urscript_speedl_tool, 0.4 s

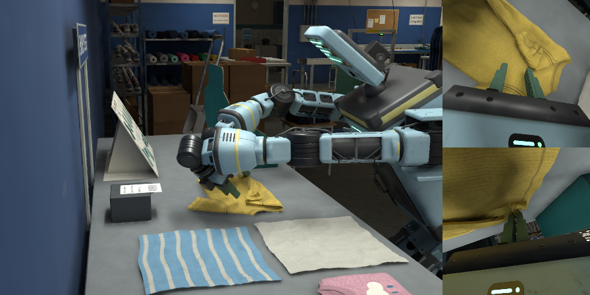R 87 483 1585, 50 69 52, -54 -22 81, 4. L 31 477 1353, 55 72 42, 64 -5 -76, 35. Base. Camera 515, 0 24 97, 100 0 0

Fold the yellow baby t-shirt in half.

speedl(in_tool([0.058, 0.019, -0.032, -0.06, 0.35, 0.13]), a=5) # right
rq_move(190) # right
speedl(in_tool([0.007, 0.007, -0.017, 0.02, -0.22, -0.09]), a=5) # left
rq_move(185) # left
set_base([0.000, 0.000, 0.000])
